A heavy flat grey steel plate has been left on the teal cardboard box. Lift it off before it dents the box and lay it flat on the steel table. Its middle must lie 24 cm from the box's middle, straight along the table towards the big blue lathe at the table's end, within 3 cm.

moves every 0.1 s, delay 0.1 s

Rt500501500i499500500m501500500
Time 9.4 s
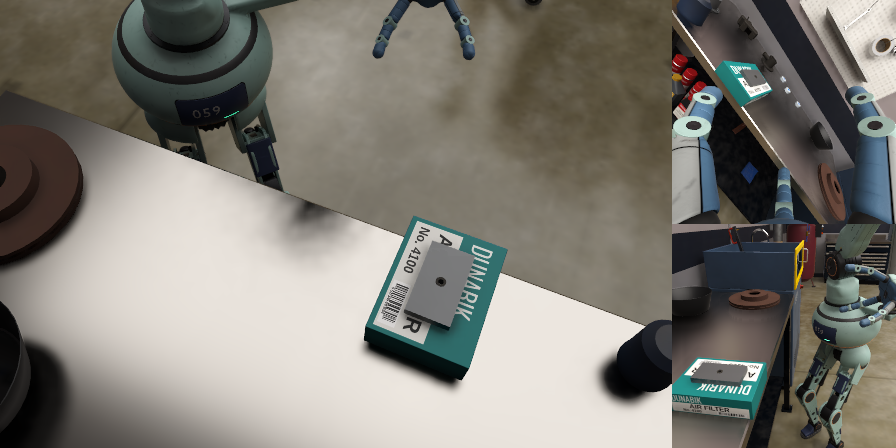C558 R535648431483514402408462510142t500418647i571541647m429541647e492572479

R500500496500501495500t500512500i490494500m510494500
R501501490501503487500
R501502482502505477500t500511499i491495499m509495499
R501502474502507469500t500507499i491495499m509495499
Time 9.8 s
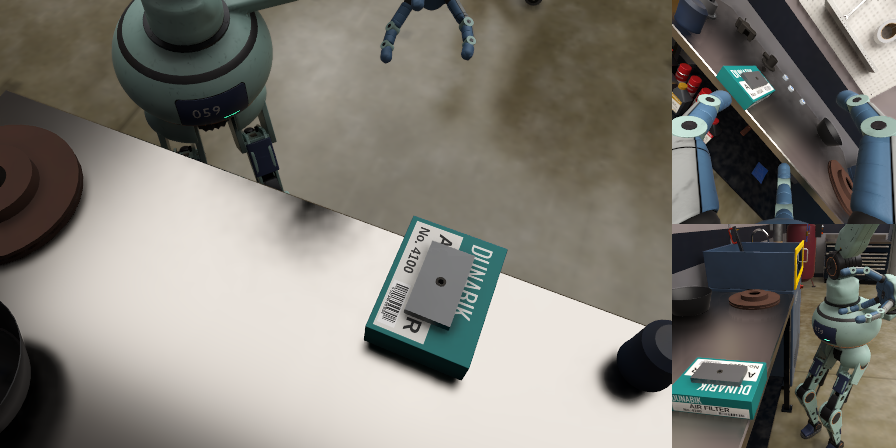C558 R535649427482519403403480514124t500430647i561535647m439535647e491571477

R502503468502510461500t500506500i490495500m510495500
R502504465502513456500t500505500i491495500m509495500
R502503463501515455500t500506500i495497500m505497500
R502504462501517455500t500507500i497498500m503498500
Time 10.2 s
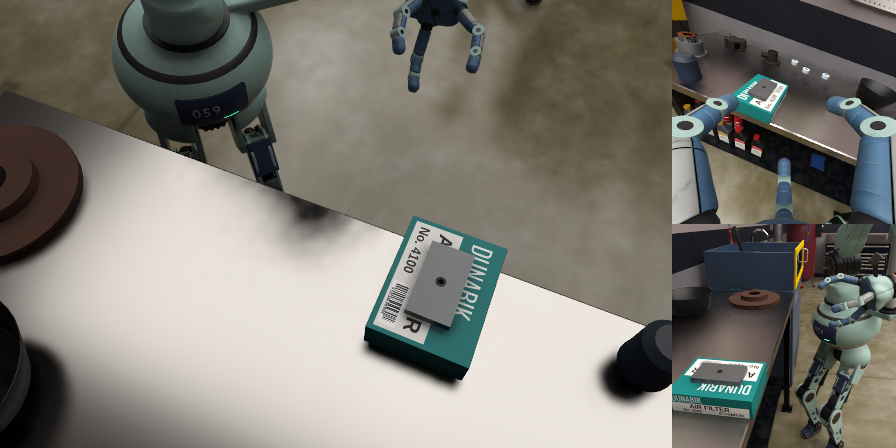C558 R536651411480532407414541532104t500438647i551529647m449529647e487569469

R502504463502519455500t500499500i495497500m505497500
R502504463501520455500t500507501i484491499m516491499
R502505463501522457500t500503500i500499500m500499500
R502505463501523459500t500509500i494496500m506496500
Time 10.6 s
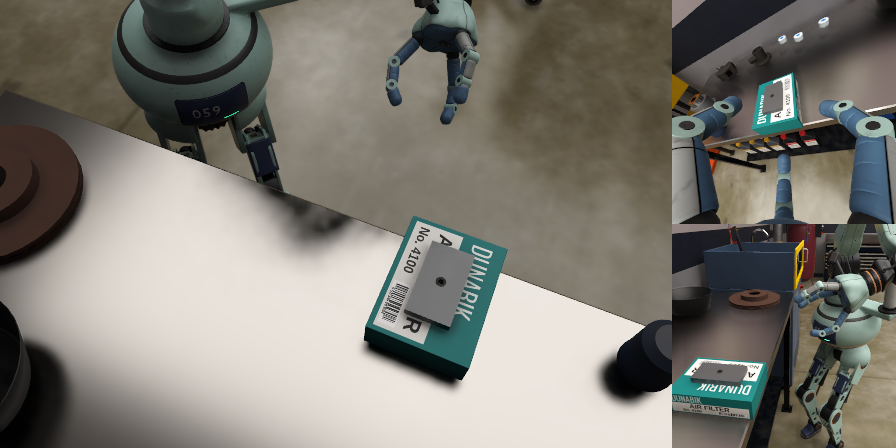C558 R536653395479546414472581551085t500444647i541524646m459524646e484569461

R502506463500525459500t500500499i508505500m492505500
R502506463500527460500t500498500
R502507462500528460500i506504500m494504500
R502507462500530461500
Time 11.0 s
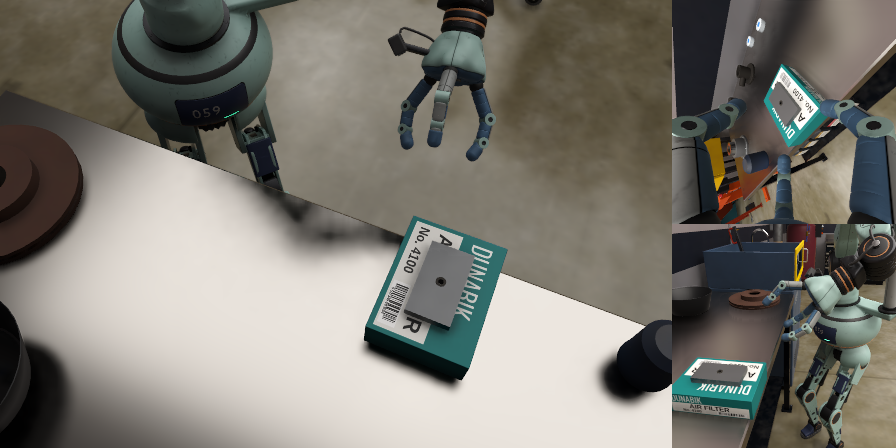C558 R537656378478559422544577546096t500443647i548528647m452528647e483571453

R502508463500531463500
R502509464500532465500
R501510463500534465500
R501511463500535466500
